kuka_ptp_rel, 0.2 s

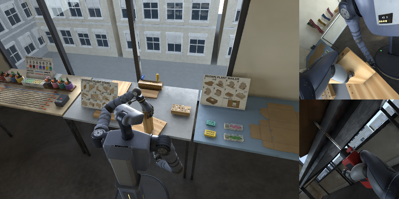R joints 0 20 -57 65 35 55 64, 392 -15 625, 37 93 5, 89 -37 26, 0, tips 23 33 125, 21 46 113, 6 33 95, -8 33 95, -25 45 105. L joints 82 13 -57 100 109 -91 -32, 370 -60 1040, 0 0 -100, 54 84 0, 11, tips 15 -31 124, 21 -58 126, 3 -55 125, -12 -53 120, -27 -51 108. Torso joints 608. Base. Camera -696 -348 2225, 72 17 -67, 16 -98 -8

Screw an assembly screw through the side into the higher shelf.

R: PTP_REL {A1 -0.40, A2 0.51, A3 0.29, A4 1.48, A5 0.16, A6 -0.73, A7 -0.49}
L: PTP_REL {A1 0.02, A2 0.01, A3 0.01, A4 0.13, A5 0.00, A6 0.03, A7 0.11}
L: GRIP(0.0)
